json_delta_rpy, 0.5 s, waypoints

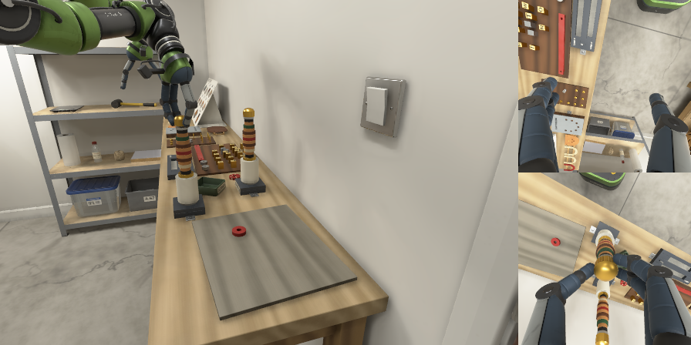R 583 199 248, 0 0 -100, -40 92 0, 24, tips 0 -21 144, 12 20 146, -12 21 146. L 535 708 297, 0 0 -100, -100 0 0, 126, tips 0 75 145, 12 -74 147, -12 -74 147. Base. Camera 475 -524 383, 37 85 -36, 92 -40 0

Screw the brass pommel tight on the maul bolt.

{"right": {"position": {"x": -1.2, "y": 0.6, "z": 0.9}, "rotation": {"roll": 0.0, "pitch": 0.3, "yaw": 64.5}, "grip": 0.22, "thumb": {"thumb_x": 0.0, "thumb_y": -1.4, "thumb_z": -0.2}, "index": {"index_x": 0.0, "index_y": 2.6, "index_z": -0.2}, "middle": {"middle_x": 0.0, "middle_y": 2.6, "middle_z": -0.2}}, "left": {"position": {"x": -0.8, "y": -0.5, "z": 0.5}, "rotation": {"roll": 0.1, "pitch": -0.1, "yaw": 0.0}}, "base": {"forward": -0.2, "left": 0.0, "turn_left": 0.0}}
